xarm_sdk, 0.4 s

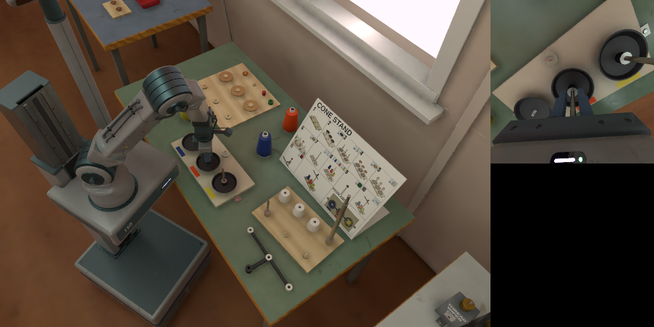R 212 327 68, 0 0 -100, 59 -81 0, 21. Base. Camera 787 -326 1236, -30 49 -82, 85 52 0
arm.set_servo_cartesian([211.8, 327.4, 68.2, 179.8, -0.1, 36.0])
arm.set_gripper_position(159)
base.move(0.0, 0.0, 0.0)

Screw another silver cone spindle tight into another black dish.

arm.set_servo_cartesian([211.8, 327.3, 68.1, 180.3, -0.1, 35.4])
arm.set_gripper_position(0)
